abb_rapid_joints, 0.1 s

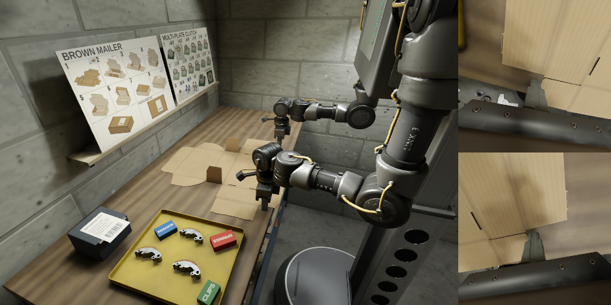R joints -7 -1 5 100 2 -93 -10, 364 -292 12, 0 0 -100, 4 -100 0, 0. L joints -6 1 -19 99 -14 -94 35, 343 137 12, -1 0 -100, 4 -100 0, 0. Torso joints 928. Base. Camera 245 743 604, 30 -80 -52, -94 -33 -3
T_ROB_R: MoveAbsJ [-7.0,-0.6,5.5,100.2,1.9,-93.3,-9.9], vmax, fine, tool0;
T_ROB_R: g_MoveTo 0.0;
T_ROB_L: MoveAbsJ [-6.1,1.1,-19.2,99.3,-13.8,-93.6,35.2], vmax, fine, tool0;
T_ROB_L: g_MoveTo 0.0;
Set_torso [928.5];
Set_base [0.0,0.0,0.0];

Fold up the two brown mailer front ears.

T_ROB_R: MoveAbsJ [-7.0,-0.6,5.4,99.9,1.9,-93.1,-9.8], vmax, fine, tool0;
T_ROB_R: g_MoveTo 0.4;
T_ROB_L: MoveAbsJ [-5.7,0.9,-20.4,99.5,-13.5,-94.2,36.1], vmax, fine, tool0;
Set_base [-0.1,0.0,0.0];
